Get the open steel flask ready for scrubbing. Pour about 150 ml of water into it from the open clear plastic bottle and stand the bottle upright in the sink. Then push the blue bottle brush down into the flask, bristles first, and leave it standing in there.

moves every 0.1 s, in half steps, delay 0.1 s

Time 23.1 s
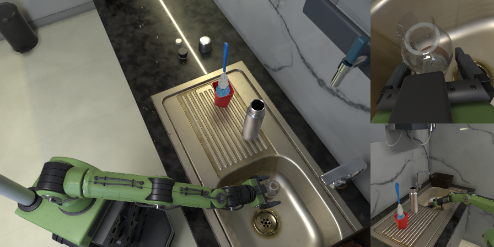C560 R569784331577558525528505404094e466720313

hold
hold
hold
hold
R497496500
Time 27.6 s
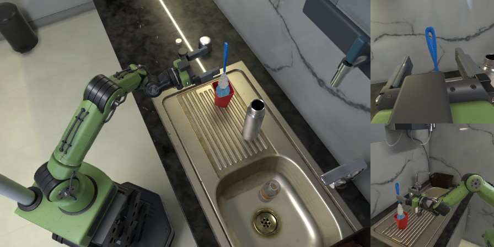C560 R513692422592487536536499407094e432661366

R502500496
hold
hold
hold
R510496500500500500460
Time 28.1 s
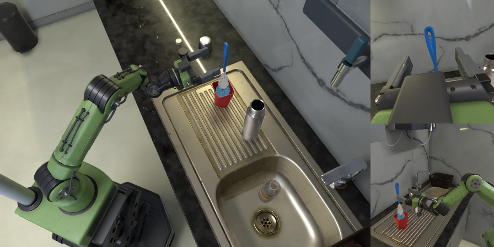C560 R514692422592487536536499407094e432661366

R524494504
R543492513
R556490520501500502500
R556490520
R549490518
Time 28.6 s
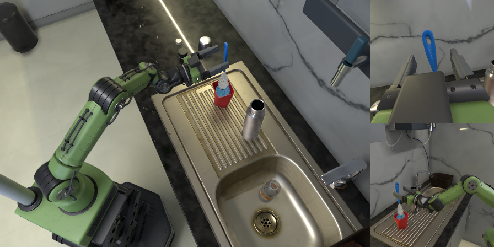C560 R525691426593487535536500407059e436665367

R535492513
R523494507
R511496501
hold
hold
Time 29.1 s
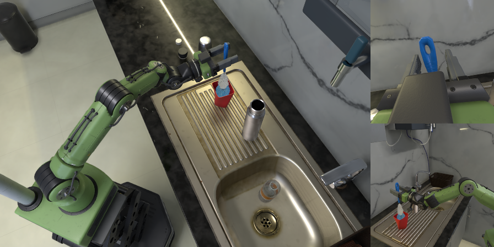C560 R531690428593488536536500407054e438668368

hold
R499498498
hold
R497498500
hold
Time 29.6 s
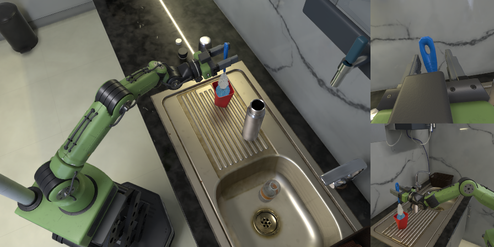C560 R531690428593488536536500407054e438668367

hold
hold
R499496498500500500460
R499496498500500500460
R499496498500500500460
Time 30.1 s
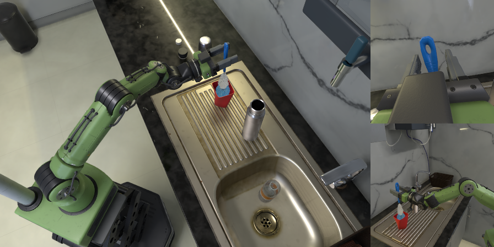C560 R531690428593488536536500407054e438668368

hold
R499498498500500500460
R499498498500500500465
hold
hold
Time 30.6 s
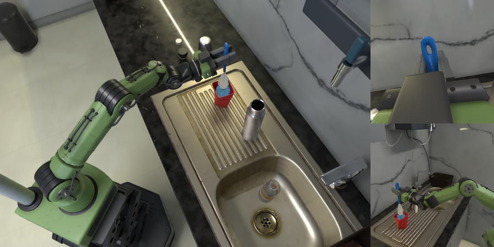C560 R531690429593488536536500407025e438668368

R498492497
R498480497
R500454497
R500428497
R498408497
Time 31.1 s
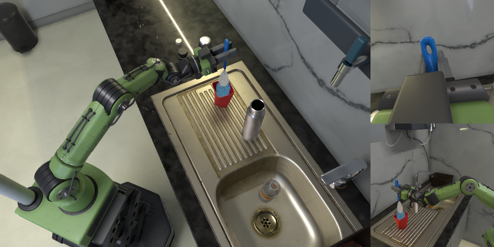C560 R531684429593488536536500407024e437666367

R498394497
R499390488e487466477
R501396472
R506404449
R507412431
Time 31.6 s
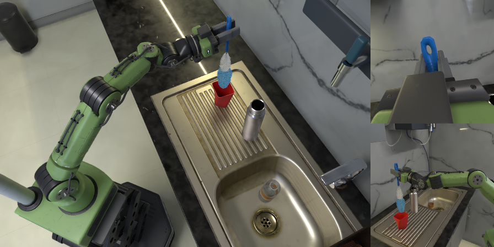C560 R532654423593488536536500407024e432654358

R510424419
R513430416
R521434416
R531438416
R547446420
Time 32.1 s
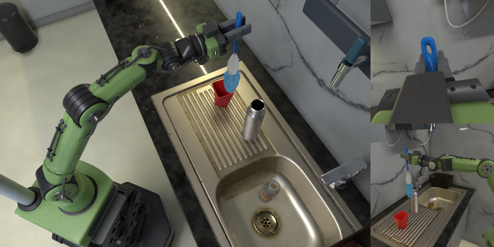C560 R537636401593488536536500407024e429644344

R566458429
R576474444
R573488456
R552500470
R528506481
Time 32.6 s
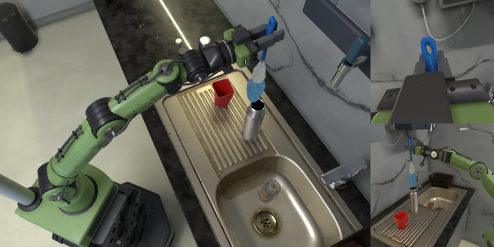C560 R555631388593488536536500407024e443655341

R510506490502500499500
hold
hold
hold
hold
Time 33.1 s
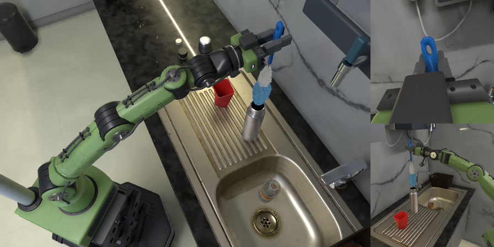C560 R557632387592488536536500407024e445657341

hold
R496496498
hold
hold
hold
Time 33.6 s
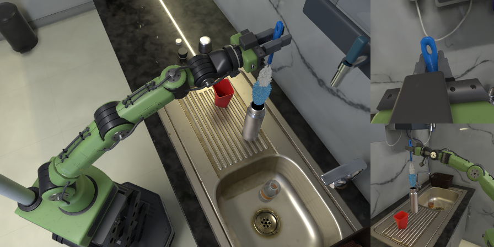C560 R557632387592488536536500407024e445656341

R499508498
R502522499
R500534500499500498500
R497544500
R496554498499500498500
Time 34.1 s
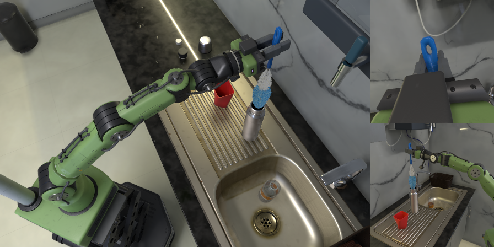C560 R557638387592487536536500407024e444656340

R496562498
R498568497
R499574498
R500576497
R502576499
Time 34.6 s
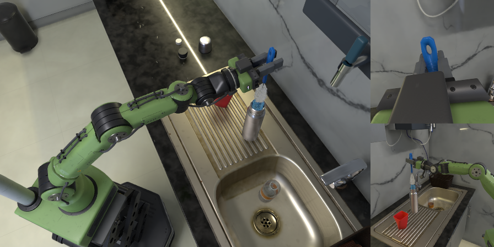C560 R557656387592487536536499407024e444655339

R500574497
R499570498e518520497
R499562498
R499548498
R499540498
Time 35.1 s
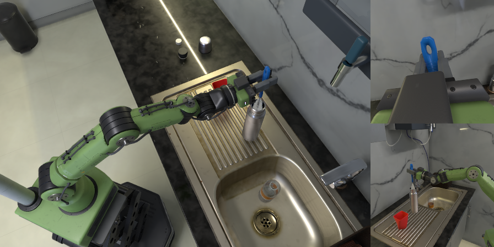C560 R557675387592487536536499407024e448659339

R497538500
R497538500
R499536498
R498530497
R499522498
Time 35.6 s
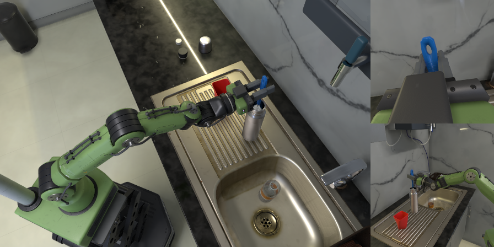C560 R557685387592487536536499407025e450663340

R499502498
R499486498
R498472497
R498466497
R498468497
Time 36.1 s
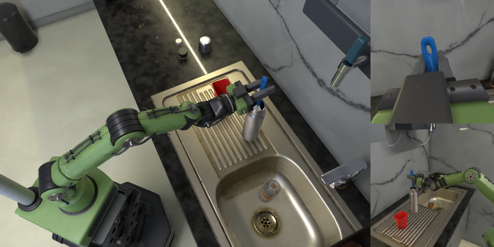C560 R557684387592487536536499407026e450663340

R497476500
R497486500
hold
hold
hold
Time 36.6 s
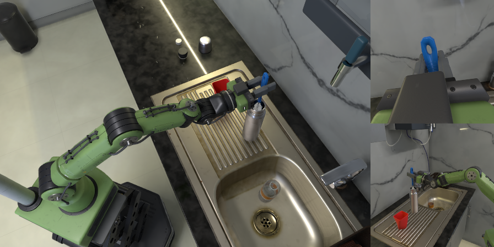C560 R557680387592487536536499407025e449661339

hold
hold
hold
hold
hold
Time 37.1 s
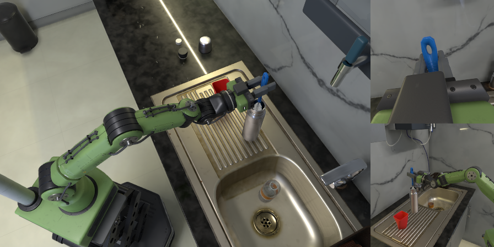C560 R557680387592487536536499407025e449661339

hold
hold
hold
hold
hold
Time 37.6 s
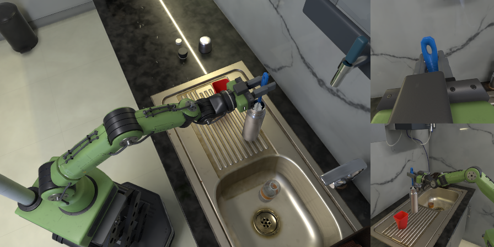C560 R557680387592487536536499407025e449661339

hold
hold
hold
hold
hold
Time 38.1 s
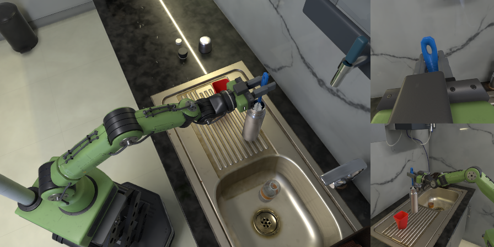C560 R557680387592487536536499407025e449661339

hold
hold
hold
hold
hold
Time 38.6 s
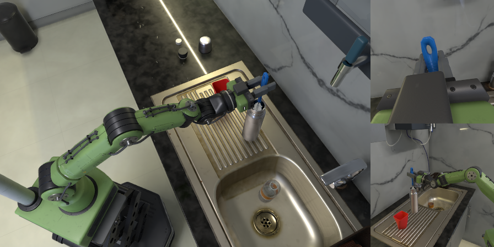C560 R557680387592487536536499407025e449661339

hold
hold
hold
hold
hold
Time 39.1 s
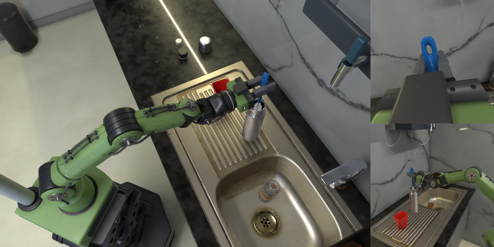C560 R557680387592487536536499407025e449661339

hold
hold
hold
hold
hold
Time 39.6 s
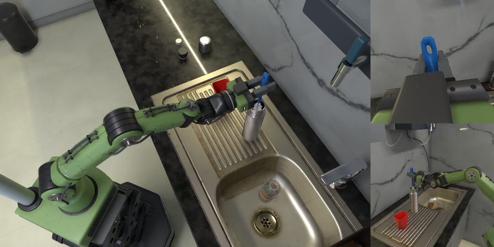C560 R557680387592487536536499407025e449661339

hold
hold
hold
hold
hold
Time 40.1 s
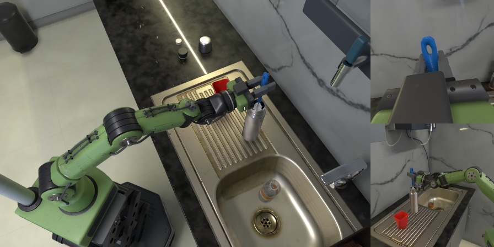C560 R557680387592487536536499407025e449661339

hold
hold
R499496498500500500540
R499496498500500500540
R496496498500500500540
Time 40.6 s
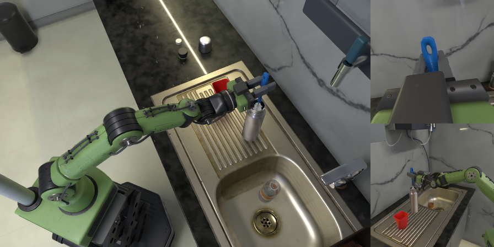C560 R557680387592487536536499407025e449661339

R496496498500500500540
R499496498500500500540
R499498498502500499540
hold
hold
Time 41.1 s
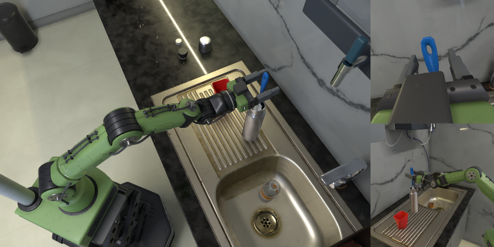C560 R557680387592487536536500407065e449661339

hold
hold
hold
hold
R495494496
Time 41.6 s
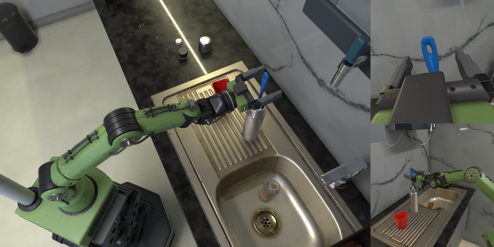C560 R557680387592487536536500407094e449661339

R486492495
R474490490
R455486481
R440480475
R432480474
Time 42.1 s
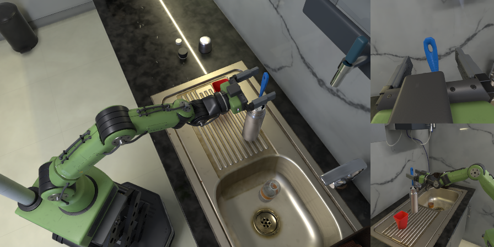C560 R548678384592487536536500407094e443654337

R437482478
R457486483
R474490490
hold
R496496498
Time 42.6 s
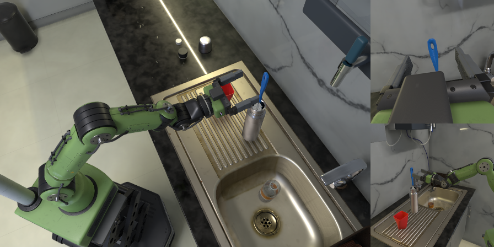C560 R538675380592487536536500407094e436647334

hold
hold
hold
hold
hold
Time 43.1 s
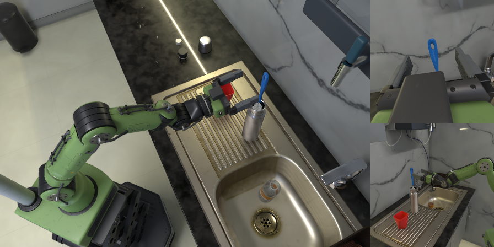C560 R539675380592487536536500407094e436646334

hold
hold
hold
hold
hold
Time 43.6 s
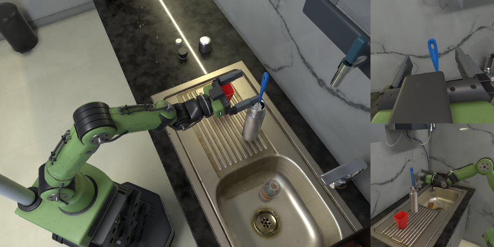C560 R539675380592487536536500407094e436646334

hold
hold
hold
hold
hold
